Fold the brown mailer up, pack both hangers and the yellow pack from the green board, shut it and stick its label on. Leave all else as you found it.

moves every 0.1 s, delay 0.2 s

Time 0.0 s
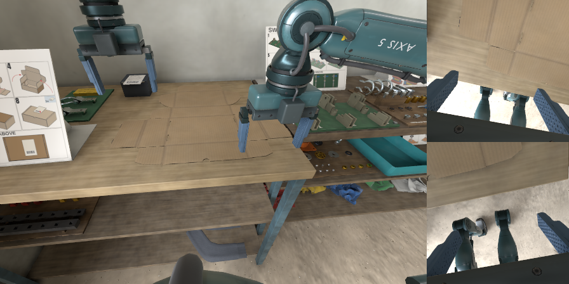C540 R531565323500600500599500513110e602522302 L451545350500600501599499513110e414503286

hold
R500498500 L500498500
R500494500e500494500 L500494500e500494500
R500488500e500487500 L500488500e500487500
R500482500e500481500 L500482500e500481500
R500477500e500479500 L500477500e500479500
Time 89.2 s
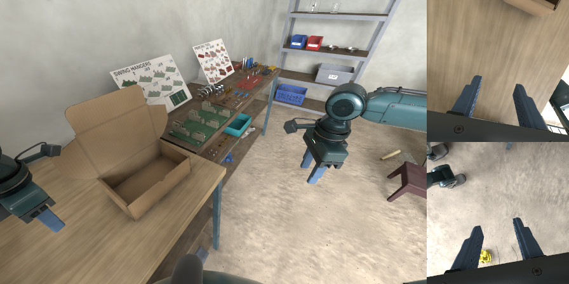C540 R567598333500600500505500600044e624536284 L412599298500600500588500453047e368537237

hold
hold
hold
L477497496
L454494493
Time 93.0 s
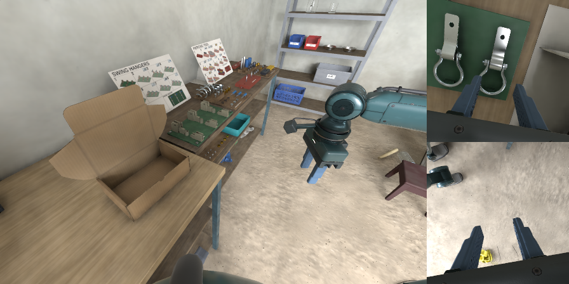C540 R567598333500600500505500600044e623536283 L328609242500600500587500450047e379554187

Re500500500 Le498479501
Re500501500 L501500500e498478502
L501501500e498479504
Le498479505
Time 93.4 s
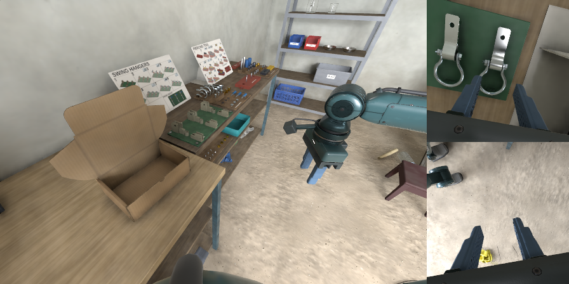C540 R567598333500600500505500600044e623536283 L328609242500600500587500450047e378545187

L500500500500500499500e498480506
L500500500e499482505
Le499482506
L500501500e500482506
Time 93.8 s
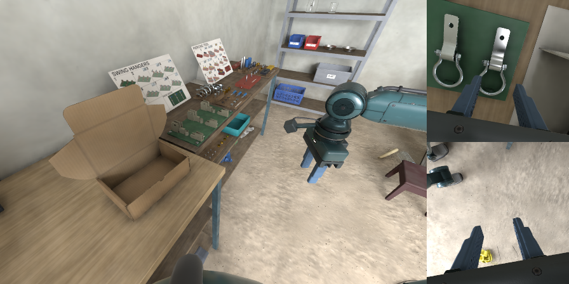C540 R567598333500600500505500600044e623536283 L328608242500600500587500450047e378536188

Le500485506
hold
hold
hold
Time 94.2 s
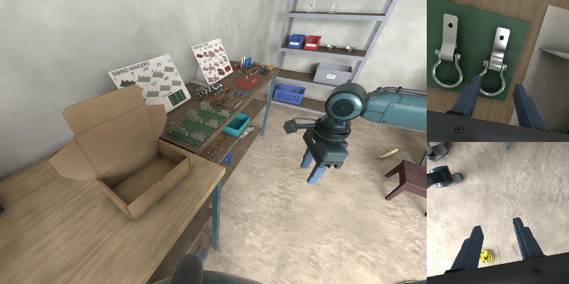C540 R567598333500600500505500600044e623536283 L328609242500600500587500450047e377529191

L502514504
L504527509
L504533512
L503533511
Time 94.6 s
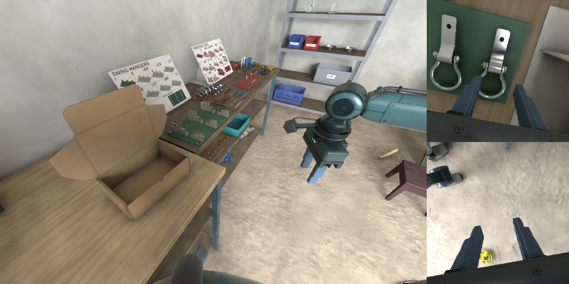C540 R567598333500600500505500600044e623536283 L328612243500600500587500450047e377529192

L502534508
L502533505500501501500
L501525502
L500517500
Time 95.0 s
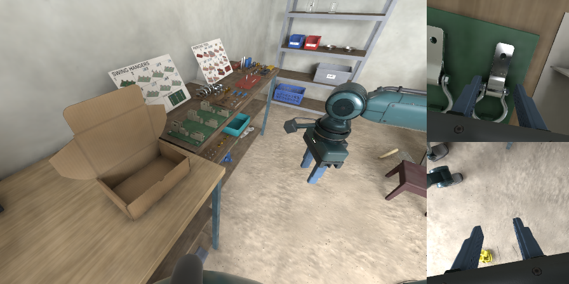C540 R567598333500600500505500600044e623536283 L329626247500600500587500450047e373533198

L500508500
hold
hold
L500499500500500500488
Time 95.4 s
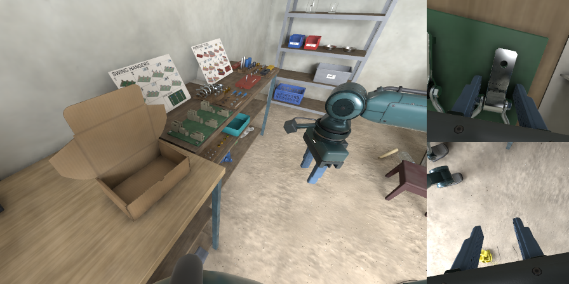C540 R567598333500600500505500600044e623536283 L330633247500600500586500449047e372535202

hold
hold
hold
L500500500500500500483
hold
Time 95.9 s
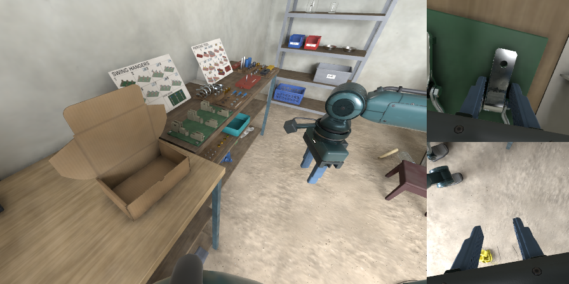C540 R567598333500600500505500600044e623536283 L330633247500600500586500449035e372535202

hold
hold
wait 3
L500477500
L500454500
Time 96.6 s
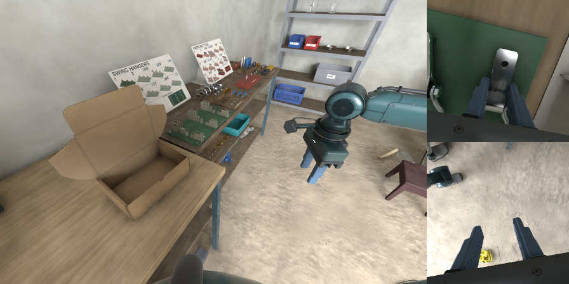C540 R567598333500600500505500600044e623536283 L330633247500600500586500449026e372535202

L500443500
L501445504
L504461522
L509476541
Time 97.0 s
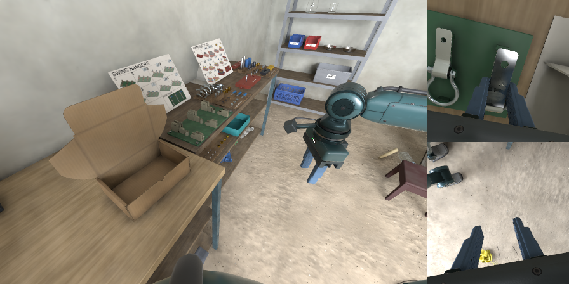C540 R567598333500600500505500600044e623536283 L330614247499600500586501449026e374531196

L513484552500501500500
L515485553
L520484550500501500500
L526484547
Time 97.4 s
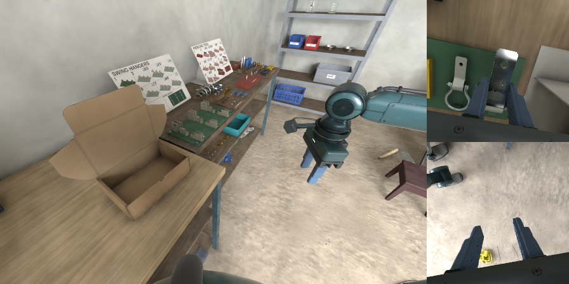C540 R567598333500600500505500600044e624536283 L334604264500600500586500449026e373531200

L533484541500501500500
L539484537500502500500
L543485531
L547487527
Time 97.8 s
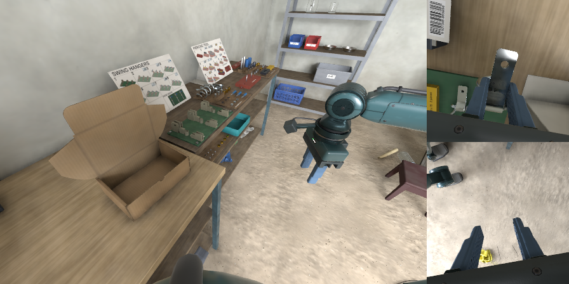C540 R567598333500600500505500600044e624536283 L346597283500600499585500447026e369537211

L550488524501501500500
L550489522
L552491520500501499500
L553493518
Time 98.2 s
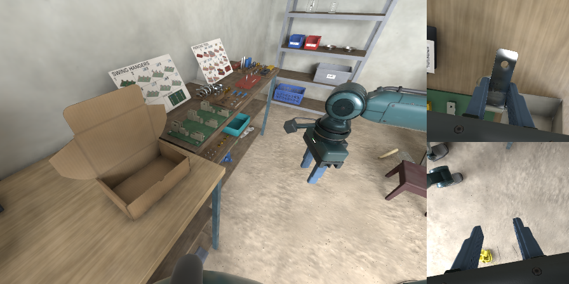C540 R567598333500600500505500600044e624536283 L366592295499600500584501446026e367541219

L553495516500502500500e500510529
L553496514e502508531
L554498513e504509534
L554499513e506510537
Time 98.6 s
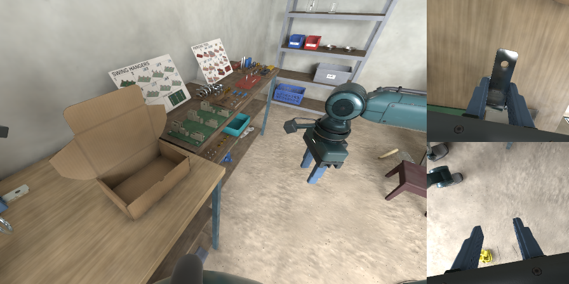C540 R567598333500600500505500600044e624536283 L388589303499600500583501445026e367547230

L553500515500501500500
L553501518500502500500
L551502524
L546503529500501499500
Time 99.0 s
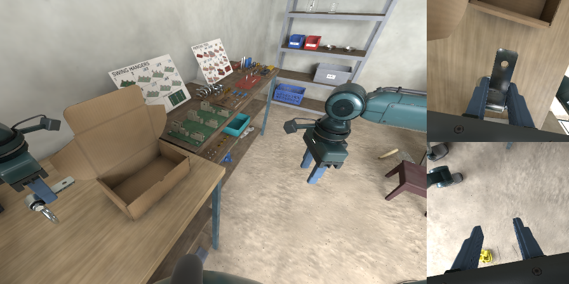C540 R567598333500600500505500600044e624536283 L411589309499600500583501444026e369551246

L539505536500501499500e526504547
L533507542500501500500e527496544
L528507547
L525507546501501500500
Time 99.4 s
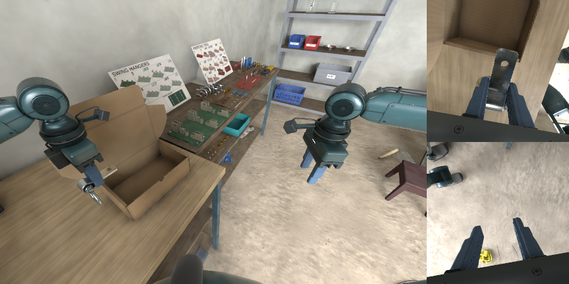C540 R567598333500600500505500600044e624536283 L430591323500600499582500442026e379555267

L515504529
hold
L498500501
hold
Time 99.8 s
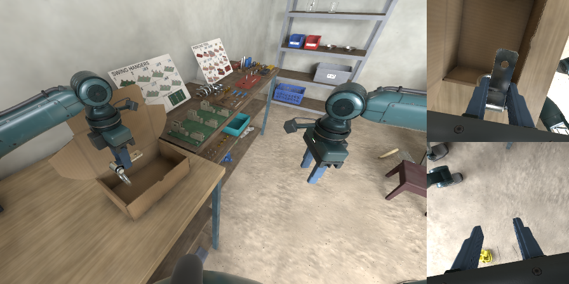C540 R567598333500600500505500600044e623536282 L438594337499600499581500442026e390554282

hold
L500499500
L500502499
L502515494
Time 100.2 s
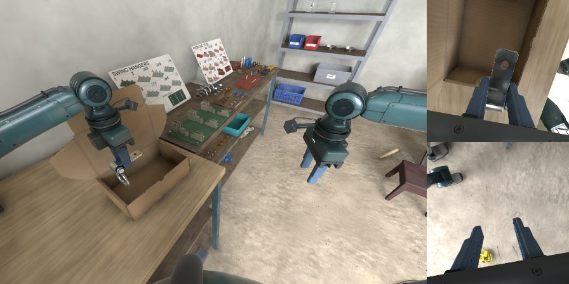C540 R567598333500600500505500600044e623536283 L438594338500600500581501441026e390554282

L504531489
L503539489
L503539493
L505538501
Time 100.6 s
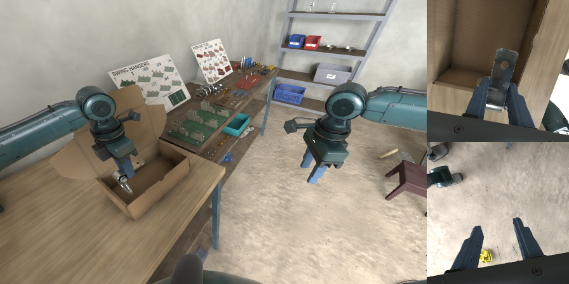C540 R567598333500600500505500600044e624536283 L439603335499600500581501442026e390558280

L509536509
L514530518
L518525523
L517534522e525511516
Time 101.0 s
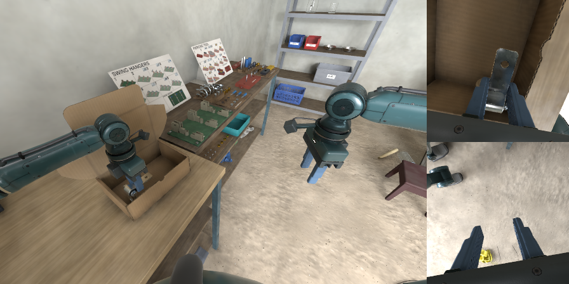C540 R567598333500600500505500600044e624536283 L441618337500600500581500442026e391565280

L514539517499500499500e522513511
L509526513e516509507
L505517506
L502508502
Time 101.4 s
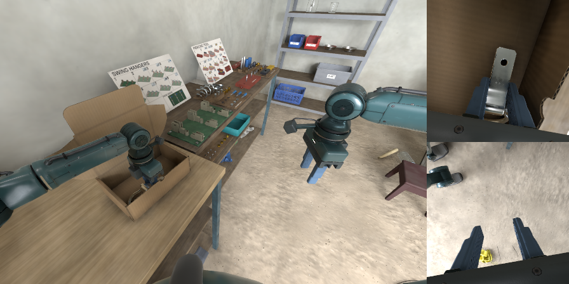C540 R567598333500600500505500600044e624536283 L448631346500600499581500441026e402570287

L500503500500500500512
hold
hold
hold
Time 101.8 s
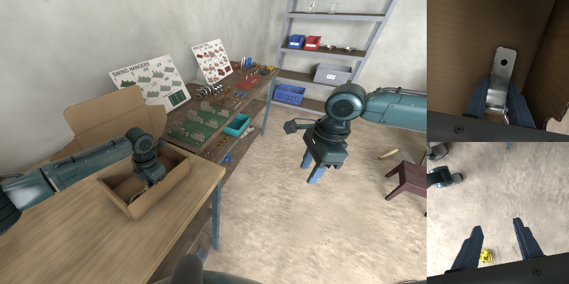C540 R567598333500600500505500600044e624536283 L449634347500600501581500441026e404572287

L500500500
hold
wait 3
L499478501
L498456502
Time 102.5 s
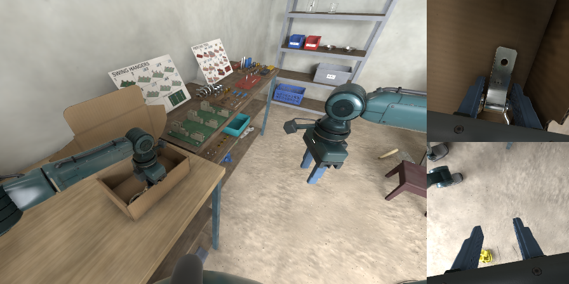C540 R567598333500600500505500600044e623536283 L449635347500600500581500441038e404572287

L496445504
L492450502
L483460486
L474473468e466487477
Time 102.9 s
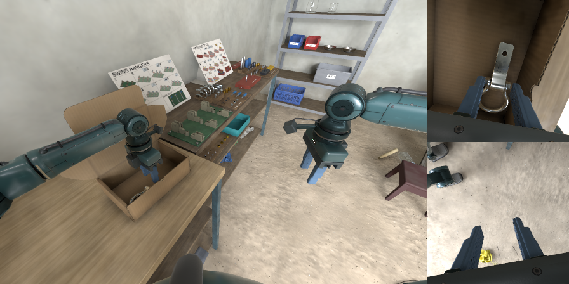C540 R567598333500600500505500600044e623536283 L447617348500600500581500441038e402566289

L469480458500499500500
L468480457500499500503
L466481458
L463482461499499500500
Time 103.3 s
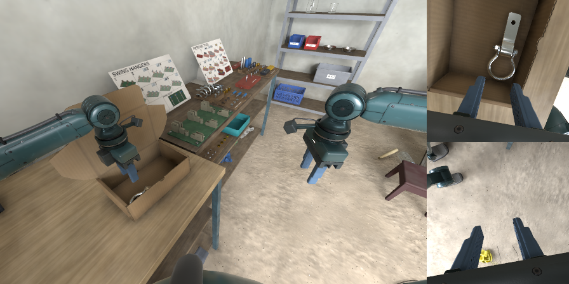C540 R567598333500600500505500600044e624536283 L437605335500600501581500442038e390560280

L459483465
L456484469
L453486473499499500500
L450487477
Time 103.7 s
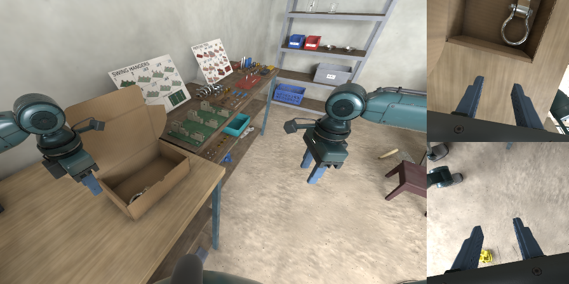C540 R567598333500600500505500600044e624536283 L421597319500600501582500443041e376555263

L447488481
L446490483499499500503
L447492484
L447494483
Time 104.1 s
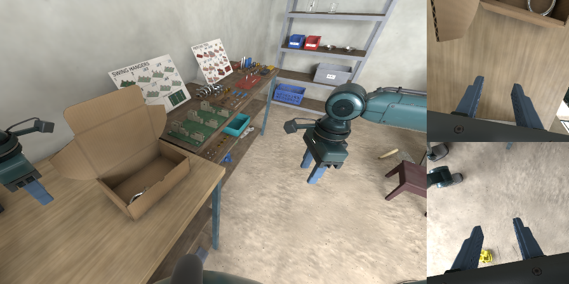C540 R567598333500600500505500600044e624536283 L399591309500600500583500444041e369550244

L447497482500499501500
L447501481
L448505480
L449508479500499500500
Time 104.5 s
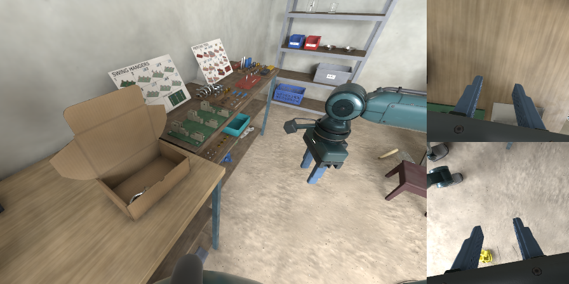C540 R567598333500600500505500600044e624536283 L376589302500600500583500445044e367545229

L449511477
L451513477
L452515476500499501500
L454516474500499501503e501497488
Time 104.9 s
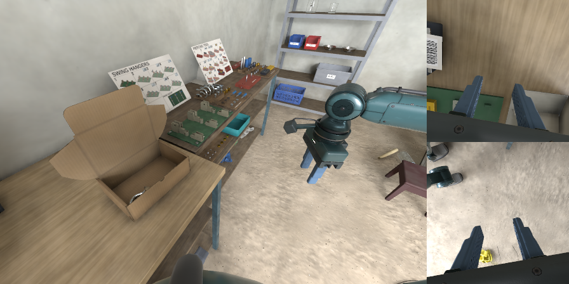C540 R567598333500600500505500600044e624536283 L354593292500600500584500445044e367541219

L455517472e501499490
L456518470500499500500e501499493
L457519468e501499494
L458519467
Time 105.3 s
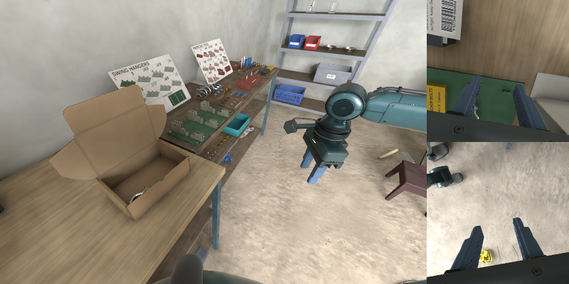C540 R567598333500600500505500600044e623536283 L337599282500600500584500446047e368540214

L460519465500499501500
L461520464
L461520463500499500500
L464519467
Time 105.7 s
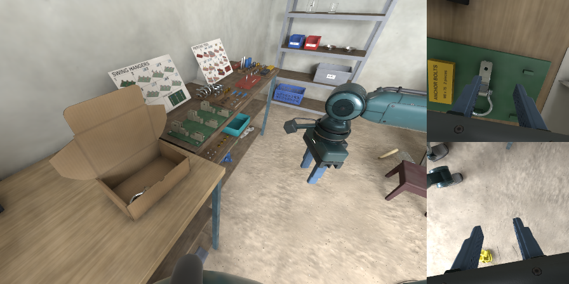C540 R567598333500600500505500600044e623536283 L317609265500600500585500447047e368540213

L478512480
L493503493500500501500
hold
hold
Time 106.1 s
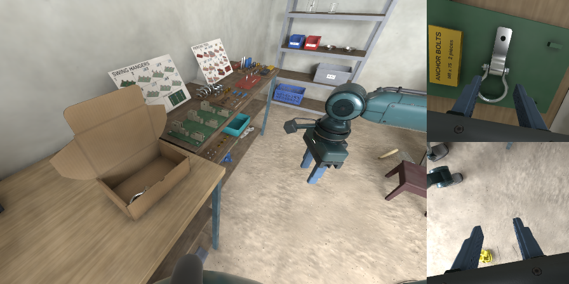C540 R567598333500600500505500600044e624536283 L305615254501600500585499448047e368542217

L504514509500499500500
L507528515
L507536514500499500500
L505535509
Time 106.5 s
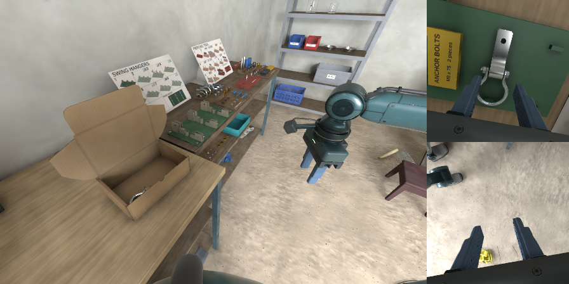C540 R567598333500600500505500600044e623536283 L306618256500600500586500448047e367542217

L503527504500499500500
L501517501
L500508500
hold
